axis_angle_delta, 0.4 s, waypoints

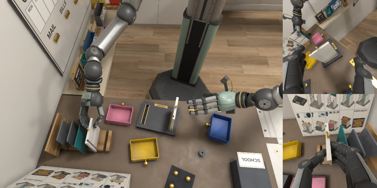R 789 -239 926, 73 24 -64, 33 -94 3, 6, tips 0 -15 145, 23 9 147, 0 9 147, -23 10 147. L 522 150 986, 4 -81 -58, -84 28 -46, 126, tips 0 76 145, 23 -74 147, 0 -74 147, -23 -74 147. Base. Camera 943 103 1661, -45 -24 -86, -43 90 -3

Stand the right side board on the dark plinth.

right position: 0.0 0.0 0.5; gripper: 0.0; thumb: 0.0 2.6 -1.4; index: 0.0 -1.2 -0.6; middle: 0.0 -1.4 -0.6; ring: 0.0 -1.5 -0.6
left position: 0.0 0.0 0.0; rotation: -0.01 -1.00 -0.02 0.1
base: 0.0 0.0 0.0
